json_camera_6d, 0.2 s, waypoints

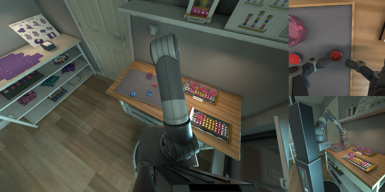R 233 -95 964, 4 55 84, 88 38 -29, 42, tips 0 -34 158, 30 125 157, 0 31 160, -30 124 157. Camera 824, 0 -53 -85
{"arm": {"position": [0.233, -0.095, 0.964], "rotation": [0.479, -0.747, 0.461, 0.877, 0.381, -0.294], "gripper": 0.042, "thumb": [0.000, -0.034, 0.158], "index": [0.030, 0.125, 0.157], "middle": [0.000, 0.031, 0.160], "ring": [-0.030, 0.124, 0.157]}}

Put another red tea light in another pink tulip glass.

{"arm": {"position": [0.233, -0.094, 0.965], "rotation": [0.479, -0.748, 0.461, 0.877, 0.381, -0.293], "gripper": 0.042, "thumb": [0.000, -0.034, 0.158], "index": [0.030, 0.124, 0.157], "middle": [0.000, 0.031, 0.160], "ring": [-0.030, 0.124, 0.157]}}
